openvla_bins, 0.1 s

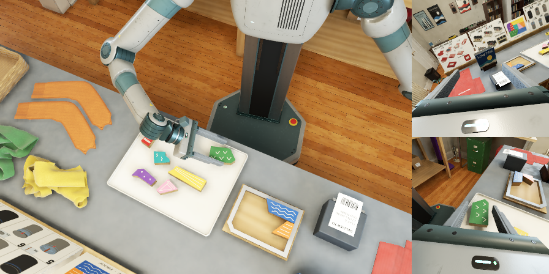R 52 53 1160, 84 34 43, -15 90 -42, 72. L 584 40 811, -56 83 0, -73 -49 48, 128. Base. Camera 1115, -4 -43 -90

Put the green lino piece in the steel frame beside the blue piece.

127 129 129 128 128 128 144 128 128 128 128 128 128 255 128 128 128
